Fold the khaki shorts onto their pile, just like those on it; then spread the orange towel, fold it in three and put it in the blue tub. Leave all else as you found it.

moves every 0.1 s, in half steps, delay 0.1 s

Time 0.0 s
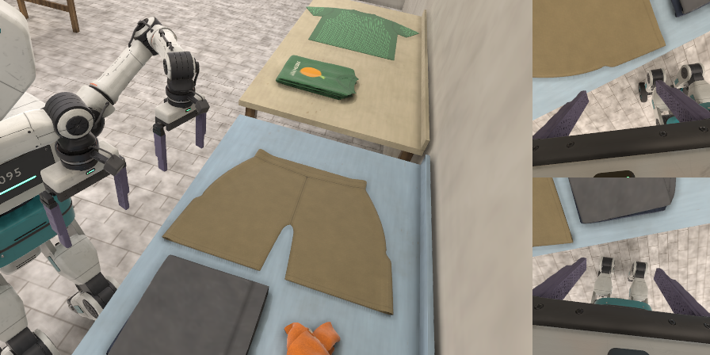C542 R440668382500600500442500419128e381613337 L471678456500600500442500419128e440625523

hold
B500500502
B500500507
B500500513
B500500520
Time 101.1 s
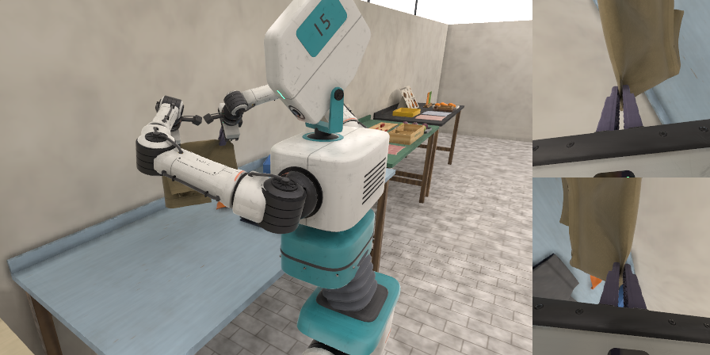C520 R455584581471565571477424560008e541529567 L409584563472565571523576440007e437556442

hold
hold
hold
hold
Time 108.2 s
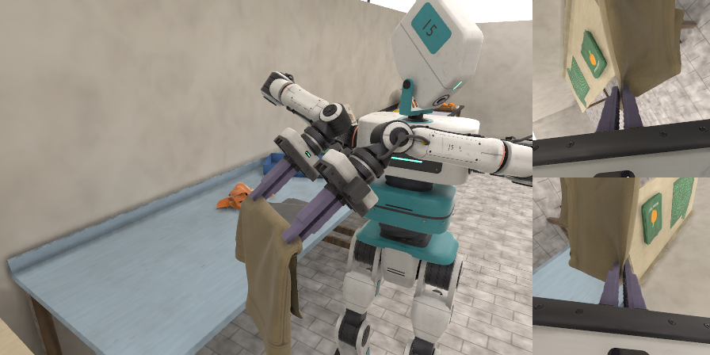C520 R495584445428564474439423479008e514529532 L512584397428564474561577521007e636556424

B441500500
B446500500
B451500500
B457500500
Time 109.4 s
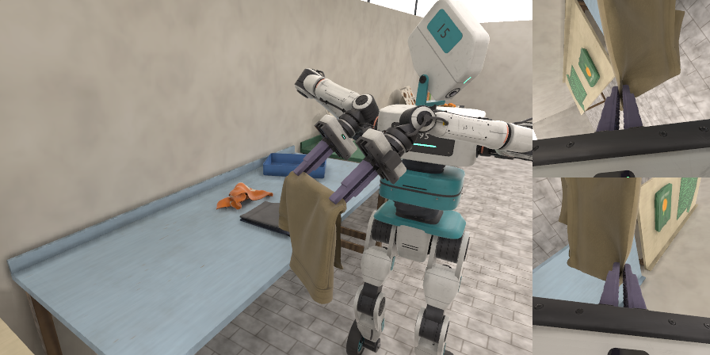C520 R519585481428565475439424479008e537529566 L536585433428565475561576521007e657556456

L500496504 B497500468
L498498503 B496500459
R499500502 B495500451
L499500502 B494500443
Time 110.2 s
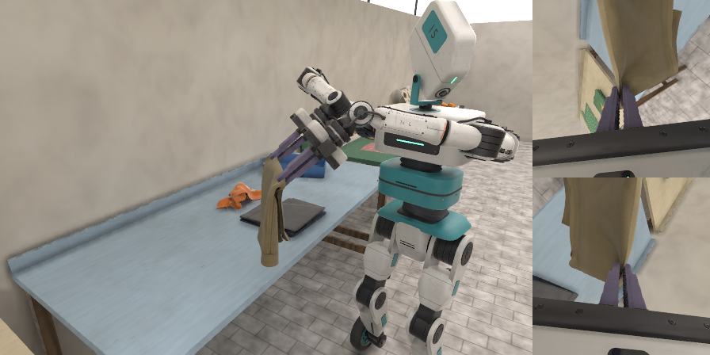C520 R500585532424564500436424500008e545529607 L500585482424565500565576500007e622556464

B493500422
B493501421
L500498500 B493501421
B493500422
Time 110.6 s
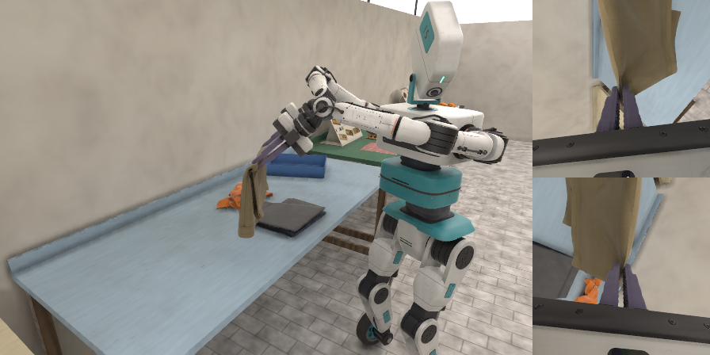C520 R498585567425565516437424514008e560529633 L487585518425565516563576486007e600556476

B493500425
B494501429
B494501435
L502498497 B495500441
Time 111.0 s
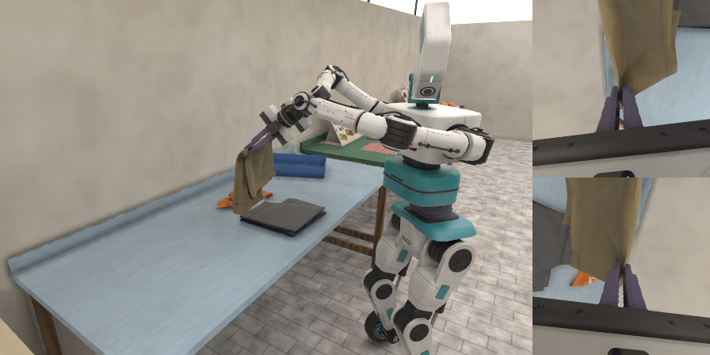C520 R504585607431564534442424529008e578529654 L481585563432565534558576471007e583556491

B495500448
B496500455
L500498496 B497500463
R499498497 B498500473
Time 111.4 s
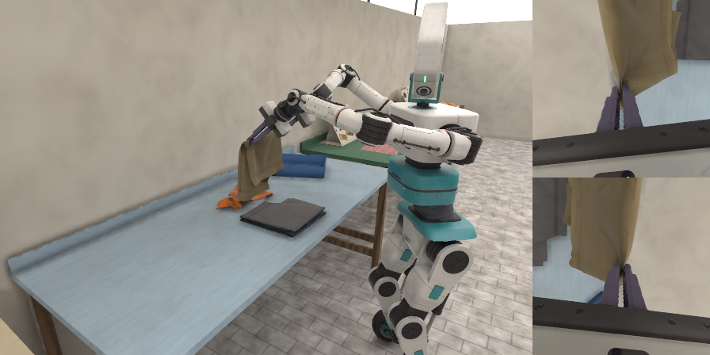C520 R512584627436564542447424536008e592529664 L483584586437565543553576464007e574556503

R499500497 L499500497 B498500483
R499500495 L500500496 B499500492
hold
hold
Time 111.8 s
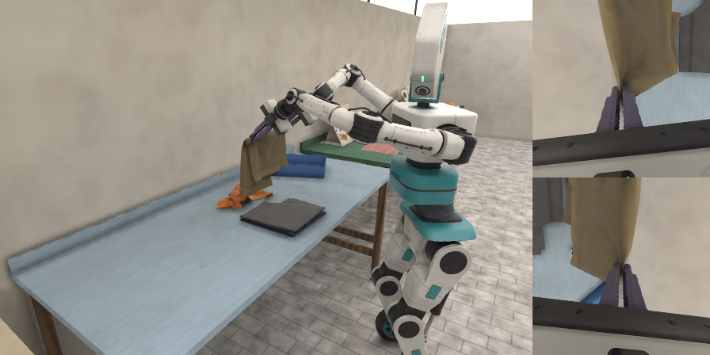C520 R515584633439564545448424539008e595529666 L485584593439565545552576461007e572556505

hold
hold
hold
hold
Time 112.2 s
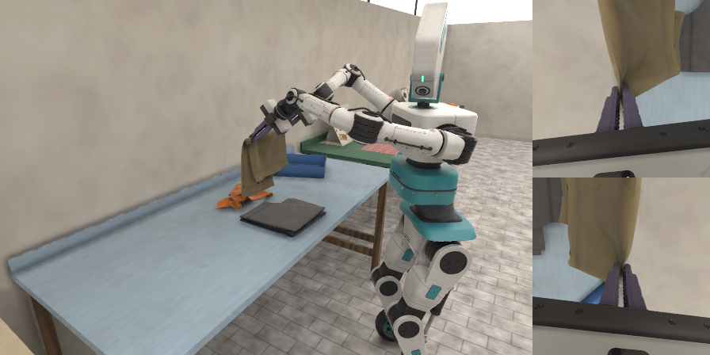C520 R514585633439564545448424538008e595529666 L485584593439565545552576461007e572556505

hold
hold
hold
hold
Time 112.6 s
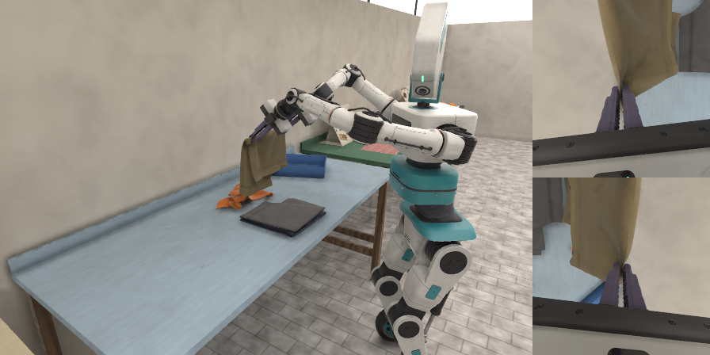C520 R514585633439564545448424538008e595529666 L485584593439565545552576461007e572557505

hold
hold
hold
hold
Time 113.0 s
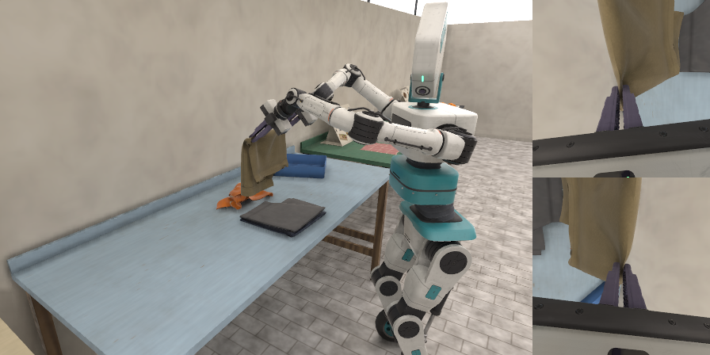C520 R514585633439564545448424538008e595529666 L485585593439565545552576461007e572556505

hold
hold
hold
hold
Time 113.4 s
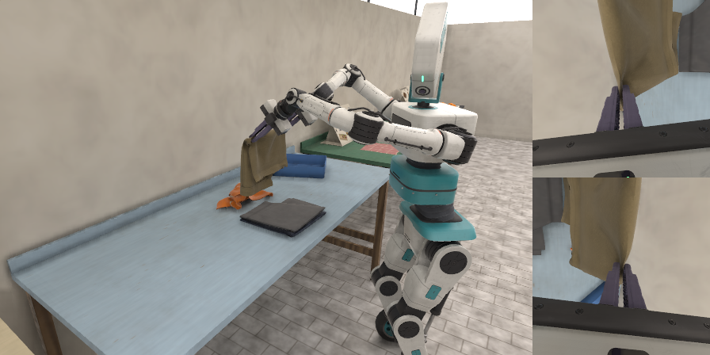C520 R514585633439564545448424538008e595529666 L485584593439565545552576461007e572556505

hold
hold
hold
hold
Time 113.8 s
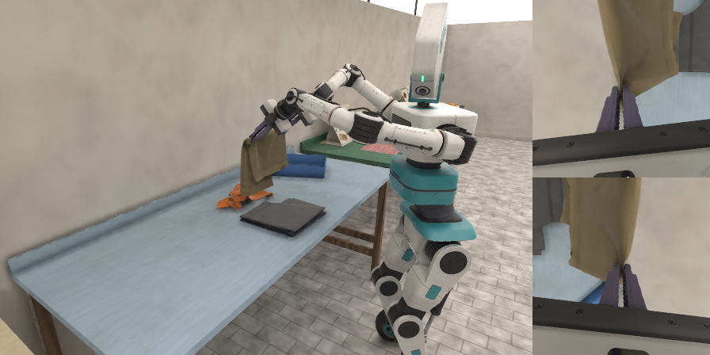C520 R514585633439564545448424538008e595529666 L485584593439565545552576461007e572556505

hold
hold
hold
hold
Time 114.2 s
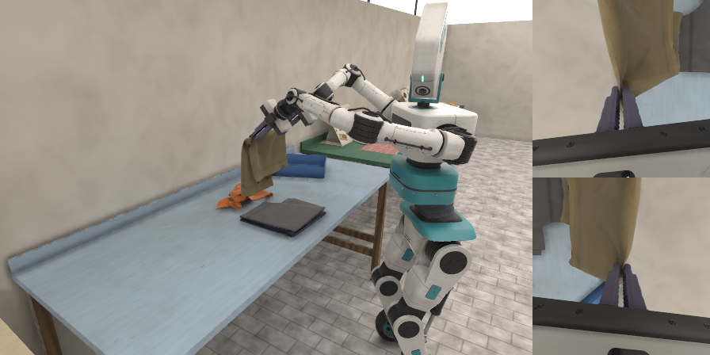C520 R514585633439564545448424538008e595529666 L485584593439565545552576461007e572556505

hold
hold
hold
hold
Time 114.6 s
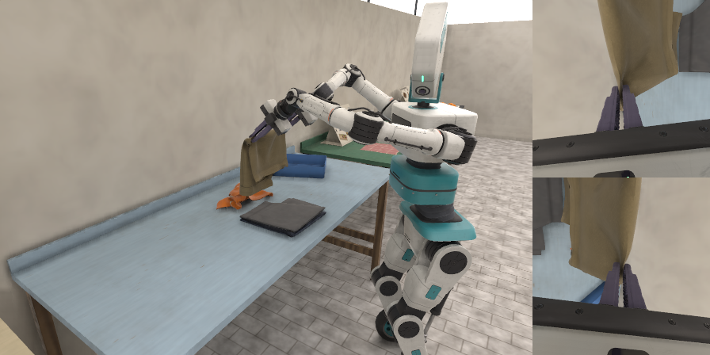C520 R514585633439564545448424538008e595529666 L485584593439565545552576461007e572556505

hold
hold
hold
R492506505 L493506503
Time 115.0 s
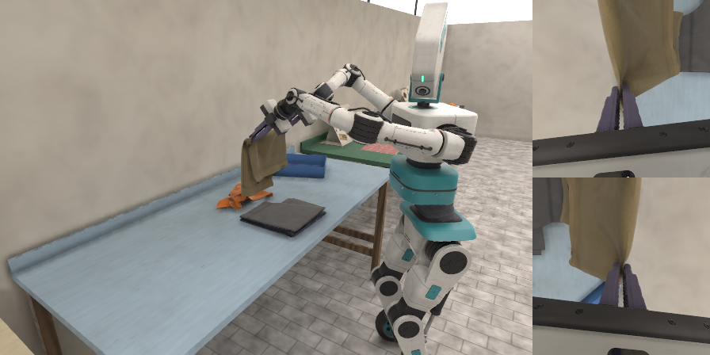C520 R514585633438564545448424538008e595529666 L484585593439565545552576461007e572556505

R485514509 L485514509
R476522516 L477522514
R471528520 L473528517
R471534520 L472532516
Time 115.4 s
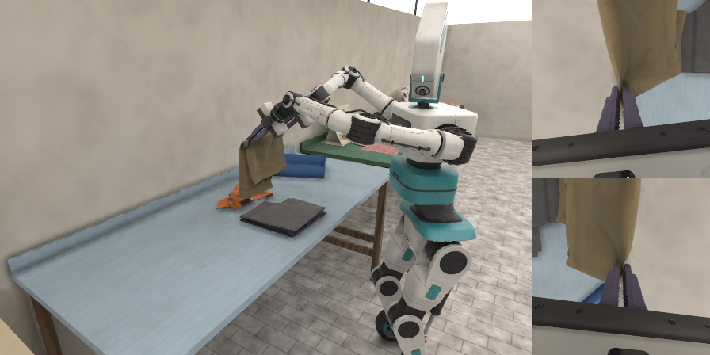C520 R509590637439565546448424539008e593532666 L479590596439565546552576461007e571560510

R475536518502498501500 L474536515502498501500
R477536514 L477536514
R480538514 L480538514
R484542511 L483540513
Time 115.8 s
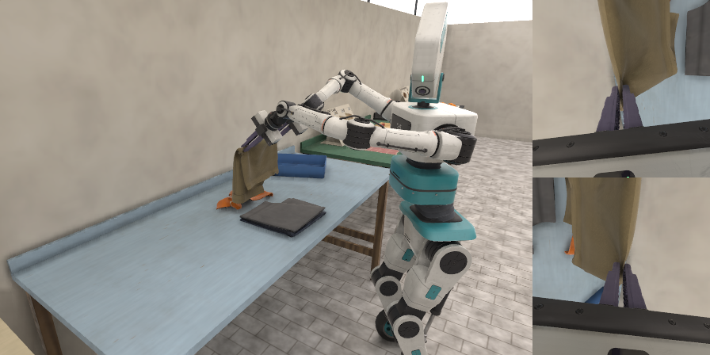C520 R504599640438564546448423538008e590537667 L474599599438564545552576462007e570565517

R487544511 L487544511
R494542506499500502500 L492542505
R504540498 L502538497
R517536487 L516534486e496510467
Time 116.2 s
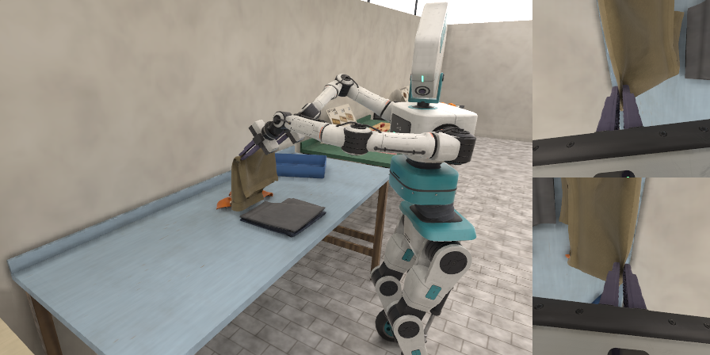C520 R503608640438564545448423538008e588541668 L473608600438564545552577462007e569570518

R529532480 L527532479e501500449
R532528478 L532528475e499504448
R532528478 L533528476e504506448
R532528478 L533528476e503508453
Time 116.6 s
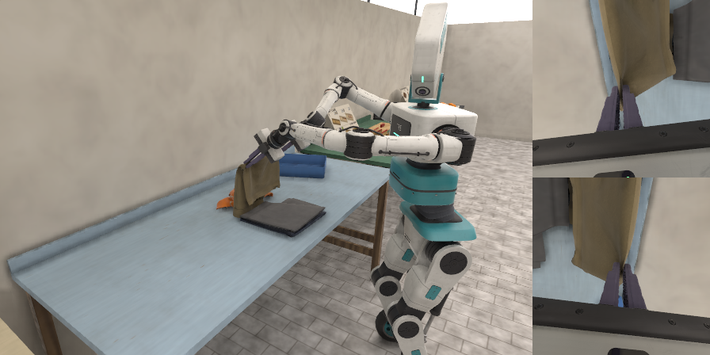C520 R509614636438564545449423538008e586543666 L479614595438564545552577462007e570571507

R533528476 L533528476e506506456
R532524475e491502485 L533524476e506506459
R533526476 L533528476
R532524478 L531524477
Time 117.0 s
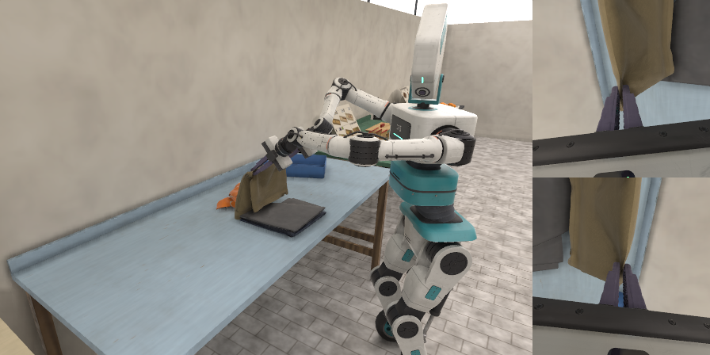C520 R516620631438564545449423538008e584544663 L487619590438564545552577463007e571572498

R532530478 L532532478
R531528477 L530526478
R532528478 L531528477
R532528478 L532528475
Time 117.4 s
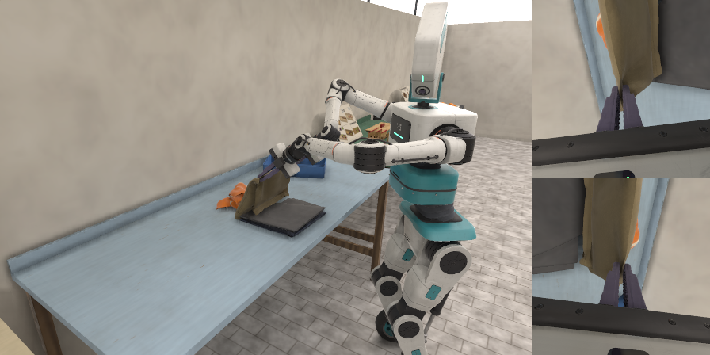C520 R524627625438564545449423538008e582546659 L495627584438564545552577462007e573576490

R529526480 L530526478
R517516487 L517516487
hold
hold
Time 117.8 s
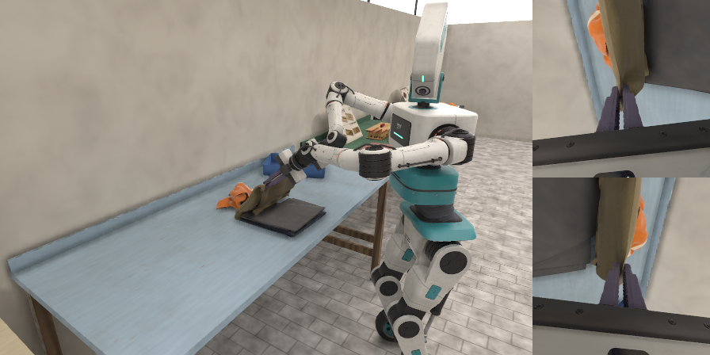C520 R527630623438564545448423538008e580548656 L498630582438564545552577462007e575578486

hold
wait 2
L500500500
R504500498 L504500498
R510500492 L510500492
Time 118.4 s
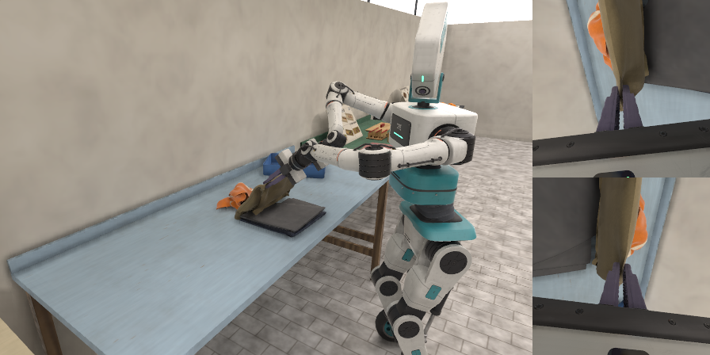C520 R528630623438564545448423538008e580548656 L498630582438564545552577462007e575577486

R518500485 L518500485
R529500480 L526500481
R532502478 L531500477
R533502476 L533502476
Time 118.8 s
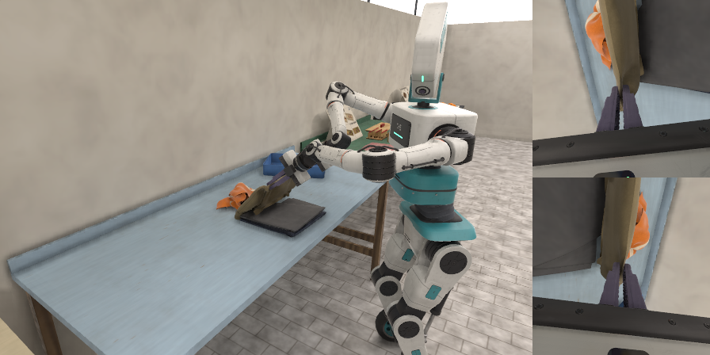C520 R533630619438564545448423538008e579548652 L503630578438564545552577462007e577578480

R533504476 L533504476
R533510476 L533510476
R532516478 L533514476e516502474
R530520478 L531520477
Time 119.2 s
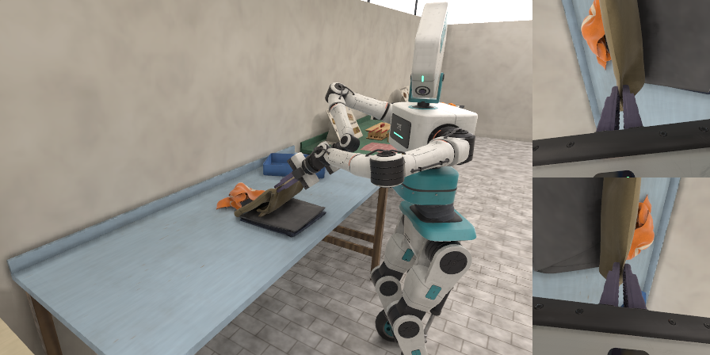C520 R541633613438564545448423538008e577549647 L511632572438564545552577462007e581579474

R530522478 L527522479
R528526482 L526528481
R525528482 L525528482
R522532483 L524532484
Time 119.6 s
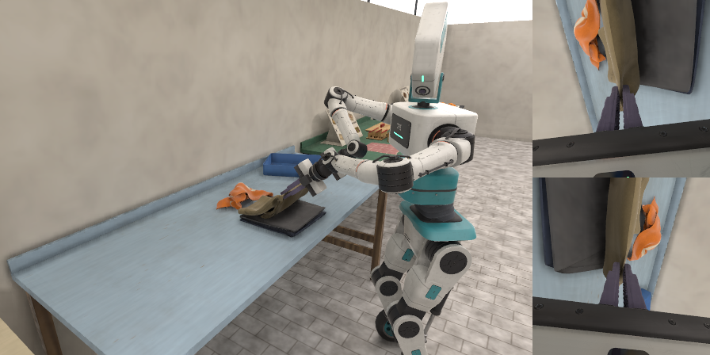C520 R547639609438564545448423538008e575553640 L517638568438564545552577462007e584582469

R521534485 L521534485
R519536488 L520536486
R517536487 L517536487
R516536489 L515536488
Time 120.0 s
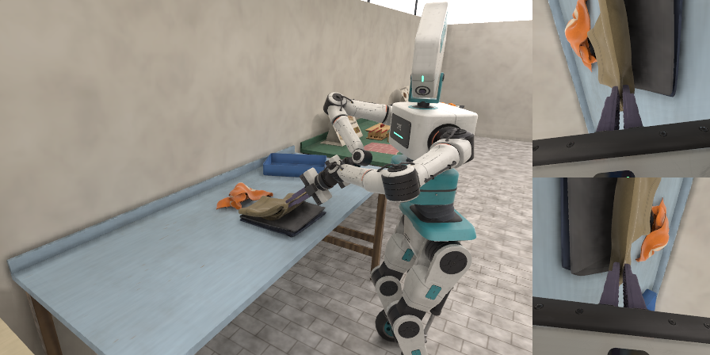C520 R550646606438564545449423538008e574559634 L521646565438564545552577462007e587587466

R513538489 L513538489
R512540491 L512538491
R511536493 L510536492
R508528495 L508530495
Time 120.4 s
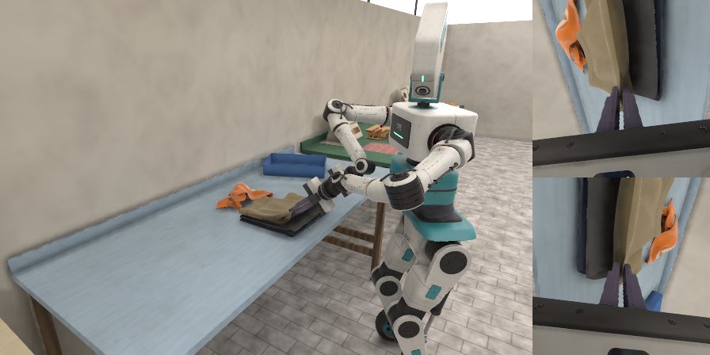C520 R553654604438564545449423538008e573566629 L523654563438564545552577462007e590592465

R505520496 L505520496
hold
L501502498
R500500500 L500500500
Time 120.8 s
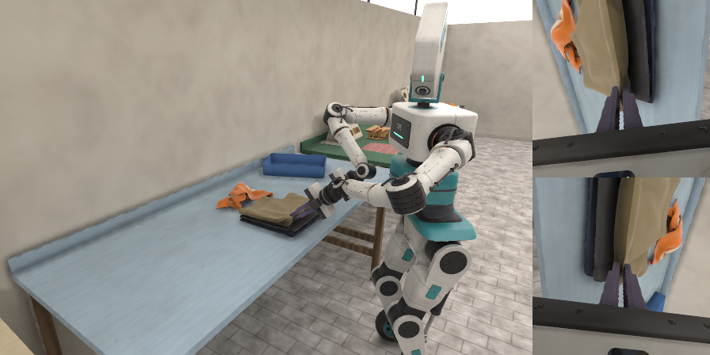C520 R554656604438564545448423538008e573568628 L524657563438564545552577462007e590594464

hold
hold
R507514497 L505512496
R510528495 L509526494
R509530494 L510532492
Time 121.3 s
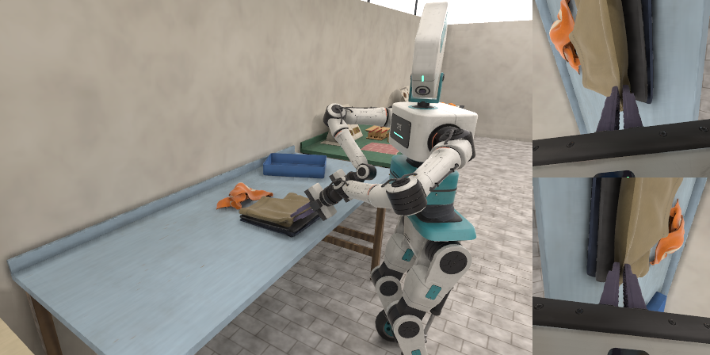C520 R555660603438564545449423538008e573570627 L525659562438564545552577462007e591595464

R508526495 L509526494
R504516498 L505516496
R501506498
hold
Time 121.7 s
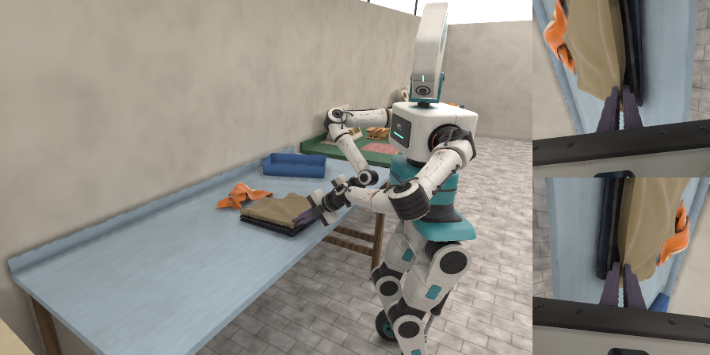C520 R556663602438564545449423538008e573573625 L526663561438564545552577462007e593597464

hold
R496498502498500499528 L499500502498500499529
R494494506 L495496504
R491490506 L492492505
R492490505 L492490505e491486504
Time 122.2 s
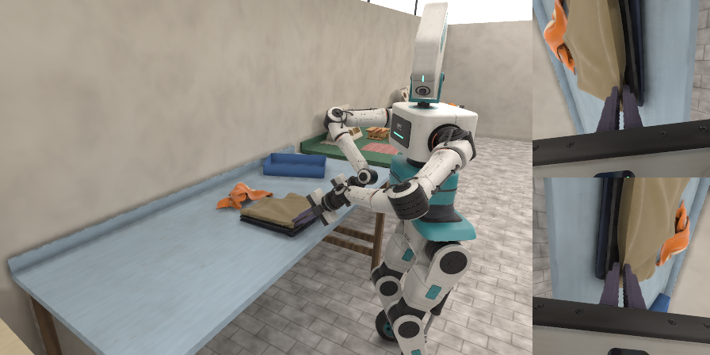C520 R555662603438564545448423538014e573571626 L525662562438564545552577462009e592597464

R497492501 L496492502
R504496498 L505498499
R513498489 L515498491
R523498481 L522498483
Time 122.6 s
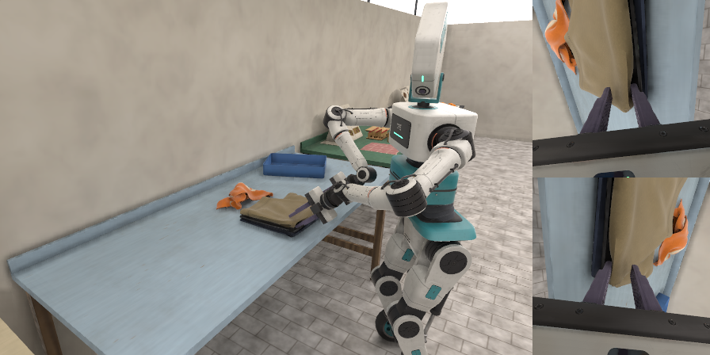C520 R556661602438564545448424538036e573571626 L526661561438565545552576462036e592595464

R531498477e503516476 L530496478
R535494477e504514474 L535494474
R532482478 L533482476
R527466479 L527466479
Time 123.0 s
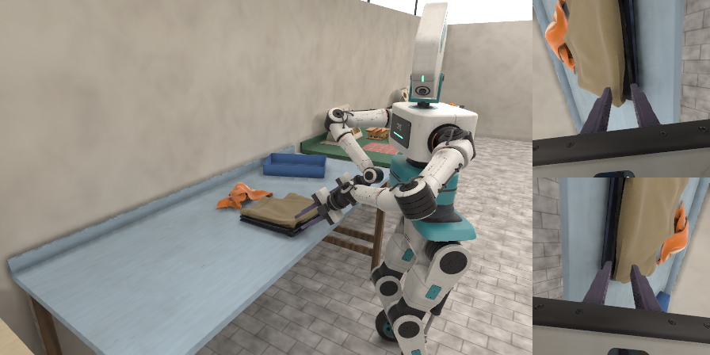C520 R563659597438564545448423538036e573573621 L533658556438564545552576462036e597594458

R515450488e506456487 L515450488
R504438498e508434495 L503438499
R489432510e511418509 L489434510
R481438516e512422519 L479436515
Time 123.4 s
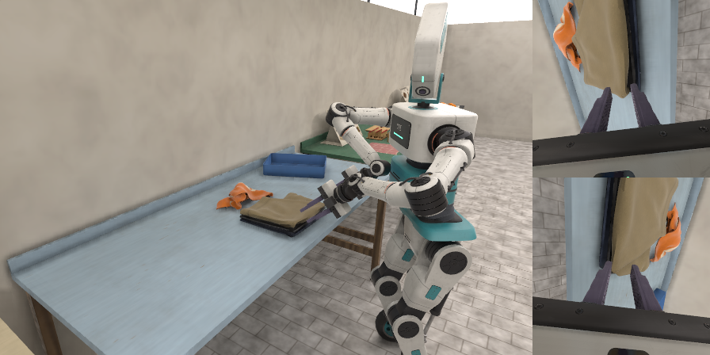C520 R564648596438564544448424538036e575559620 L534648555438564545552577462036e598587455

R484462511 L484462514
L494488506
hold
hold
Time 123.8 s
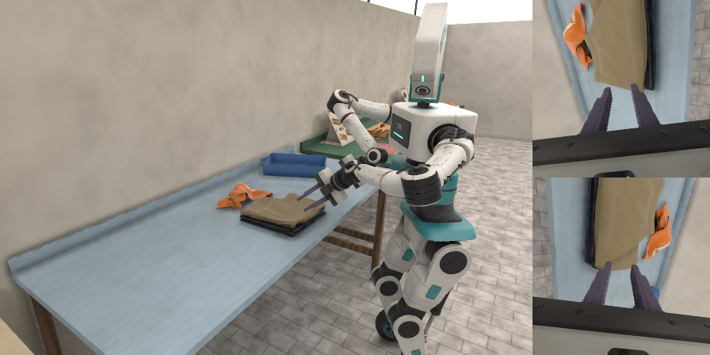C520 R562641598438565545448424538036e576554622 L532641557438565545552576462036e596584456

L500500500
hold
B501500497
B504500488
B509500475
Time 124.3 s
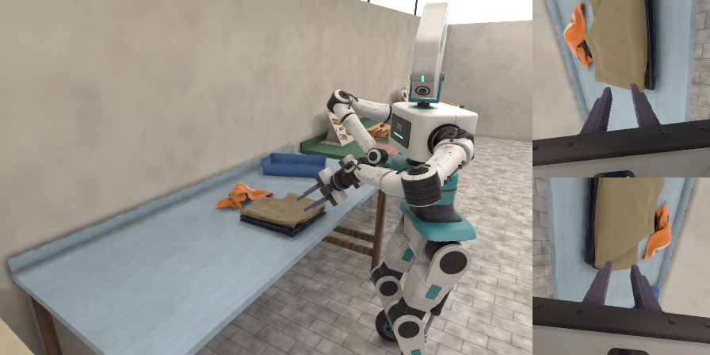C520 R562641598438564545449423539036e576554623 L532641558439564545552576462036e594584457

R499500502 B514500462
L498502503 B518499450
R499500502 B521499440
R501502503 B523498433
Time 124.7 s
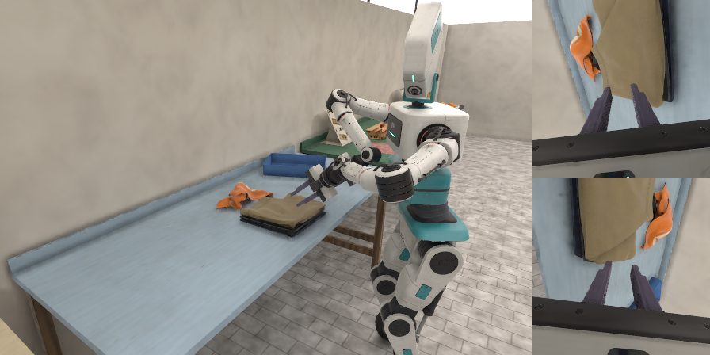C520 R559641611445564553454423545036e577554636 L524641575445564553546576455036e570584469

B524498429
B525498427
L502498501 B525499427
B524499429
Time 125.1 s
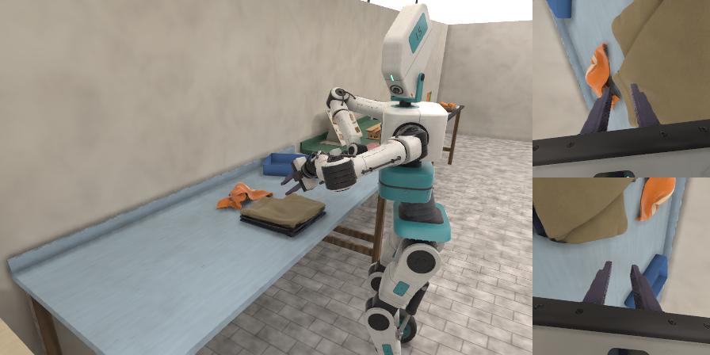C520 R559641635457564564465423554036e582554655 L517641607458565564536576446036e538584493

B523498434
L500500500 B520498442
B516499452
B512500464
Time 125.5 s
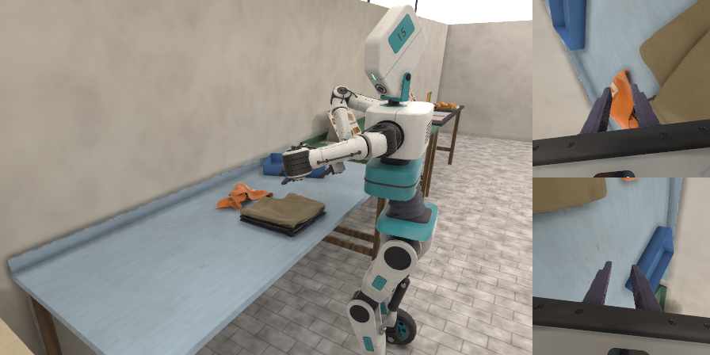C520 R563641654470565570476424560036e589554669 L516641635471565570525576440036e516584518

L500498496 B508500476
R498498499 B504500489
L499500497
hold
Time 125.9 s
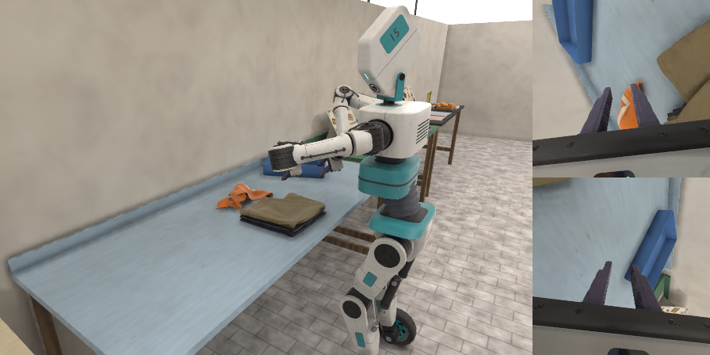C520 R565641660475564572479424561036e591554672 L517641644475565572521576439036e512584524

hold
hold
R497494501497502501534 L496494495500494496534
R496488502493506503500 L493486489502486492500
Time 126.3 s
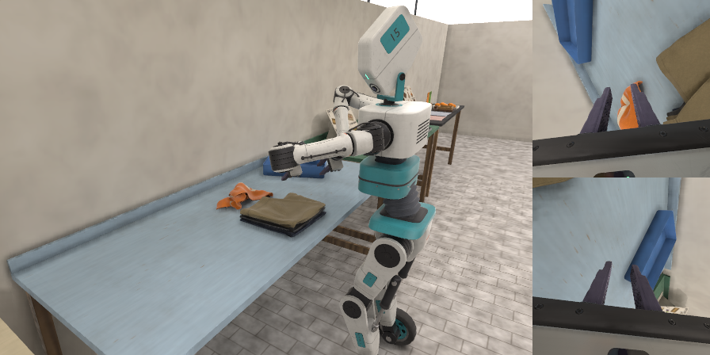C520 R565641660475565572479424561036e591553672 L517641643475565572522576439036e512584524

R492482505490510505500e516472512 L491478485503478488500
R491480506487512506500e520460510 L487474483502472485500
R490476505487512506500e521466515 L485472479503470483500
R488476504487512506500 L482472480503470483500
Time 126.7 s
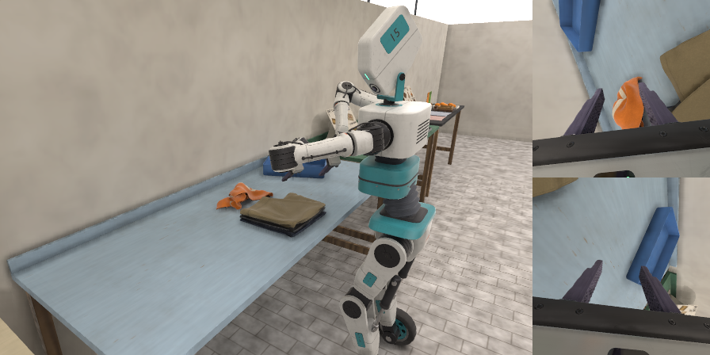C520 R563636661478570568489429570070e595547675 L514635639468566568542574448070e512583522

R487478506487512506500 L482474480502470482500
R487478506487512506500 L482476480502468482500
R487478506485514505500 L481476481503468483500
R487480506485514505500 L483478482503470483500
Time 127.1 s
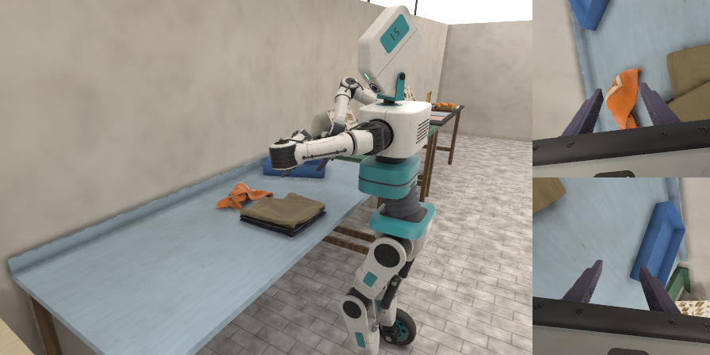C520 R560631662481575563497435576070e600544681 L511630635463569562560569460070e512581522

R485480505487512506500 L481480481503470483500
R485482505487512506500 L480480483502470485500
R485482505487512506500 L478482482502470485500
R484482507487512506500 L480484483503470483500
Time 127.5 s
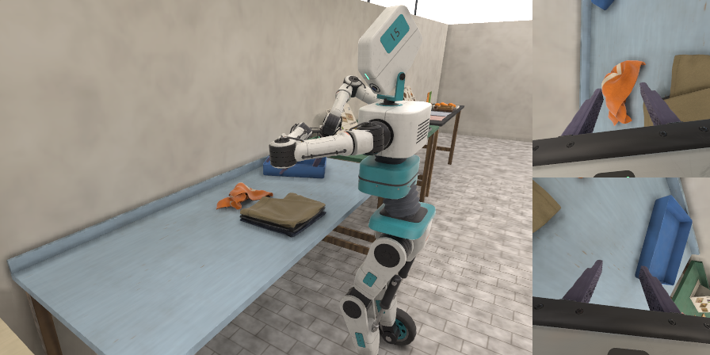C520 R557627663483581556508444583070e604543686 L506625631458573555576561477070e512579523

R484484507486512508500 L480488483502470482500
R485486505486514508500 L480488483502470482500
R484486504487514506500 L480490483503470483500
R482486506487512506500 L480492483503468483500
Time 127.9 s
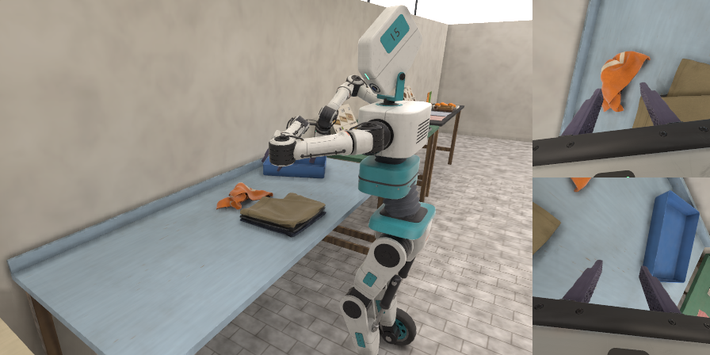C520 R554624665484586549519454587070e607543689 L502623627457577546587550497070e512578524

R482486506487512506500 L479494485503468483500e497488505
R482486506487512506500 L478494486503470483500
R481488505487512506500 L476494485502470482500
R481488505487512506500 L476492485503470483500
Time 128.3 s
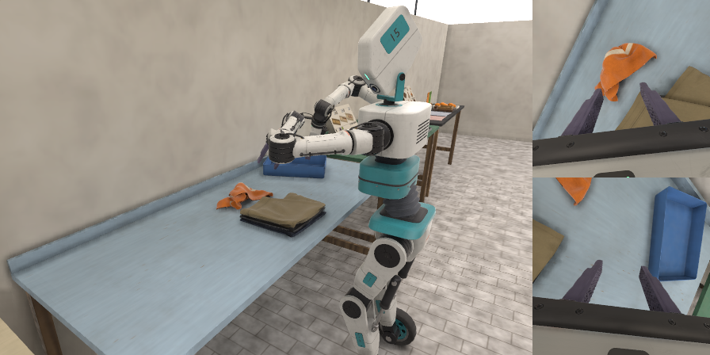C520 R549620666485590540530465589070e610544692 L497621623458583537591536522070e511576526

R481488505487512506500 L475494487503470483500
R481488505487512506500 L474494489503470483500
R480490506486514508500 L474494489503470483500
R478490505486514508500e506516513 L474496489500470484500
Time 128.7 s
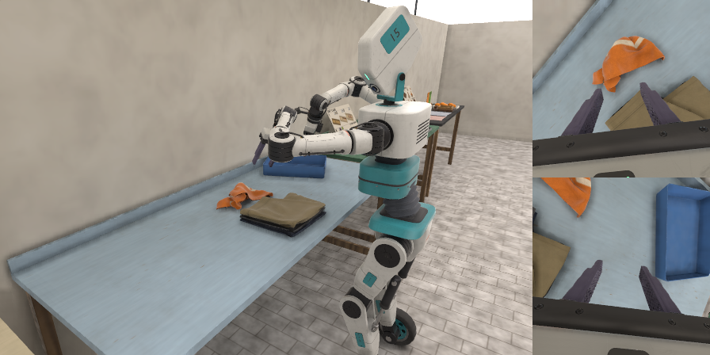C520 R546618667484593534539475589070e612545695 L492620621461587531588525541070e511576527

R478490505487512506500 L472496492502470485500
R478490505487512506500 L472496492503470483500
R476492504487512506500 L472498492503470483500
R478492505487512506500 L472498492503470483500
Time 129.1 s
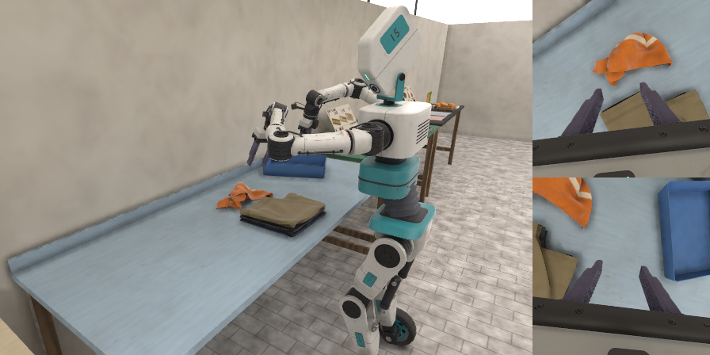C520 R540616668482595524550487586070e612548696 L485619619467591523577512563070e510575530

R475492506487512506500 L471498494503470483500
R476492504487512506500 L473498495502470485500
R482496503490510505500 L476500497501476487500
R486496503492508505500 L482502498501482491500
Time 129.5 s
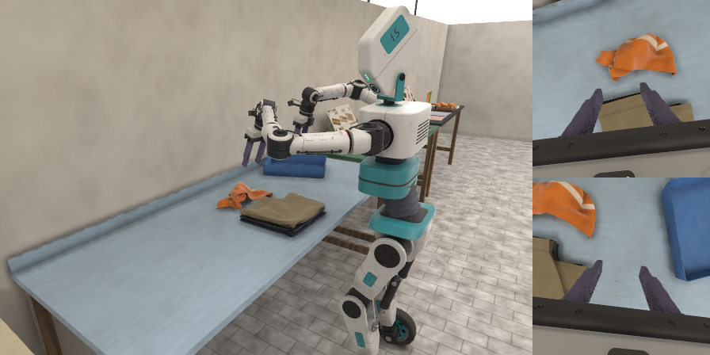C520 R535614669480597517558498582070e612550697 L479619618474595519562502578070e510575534

R492498502 L492500498502490497500
L498500499
hold
hold
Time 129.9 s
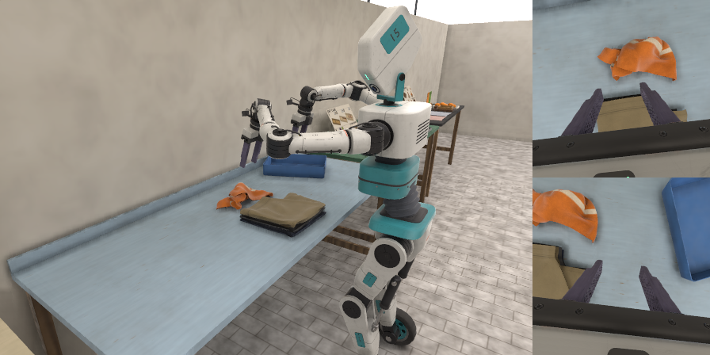C520 R534614669479597516559500581070e613550698 L478619617475595518559500581070e510575534

R497506498497506501493
R493512496492514502500
R488520493489524503500
R484524492487530502500
